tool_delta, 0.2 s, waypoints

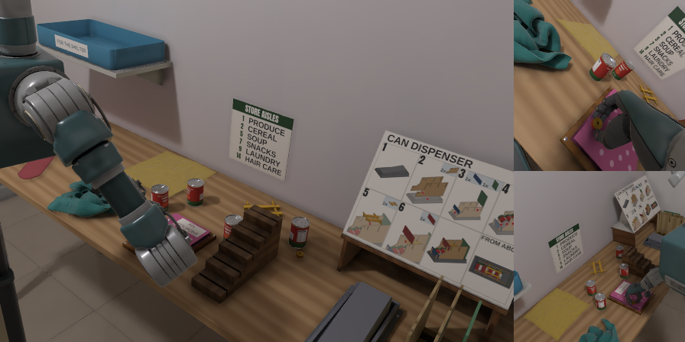R -259 818 1089, -1 100 1, 34 0 94, 16, tips 8 32 124, 24 63 125, 5 64 126, -10 42 56, -22 42 51. Base. Camera 861, 5 47 88, 100 -10 0

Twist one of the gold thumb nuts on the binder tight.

R499500498500500501503t501498500i500502500m500501500r500500500l500500500 B500500500
